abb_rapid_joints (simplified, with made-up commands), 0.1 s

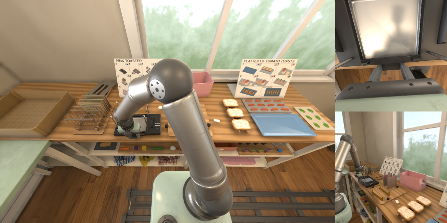R joints -35 32 19 113 -17 37 63, 338 362 843, 0 0 -100, 3 -100 0, 49. Torso joints 475. Base. Camera 9 150 1481, 64 0 -77, 0 -100 0
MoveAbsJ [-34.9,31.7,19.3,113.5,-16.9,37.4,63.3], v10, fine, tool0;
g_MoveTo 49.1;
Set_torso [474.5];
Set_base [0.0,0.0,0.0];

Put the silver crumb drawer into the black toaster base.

MoveAbsJ [-34.7,31.9,19.2,112.9,-17.0,37.6,63.0], v30, fine, tool0;
g_MoveTo 39.1;
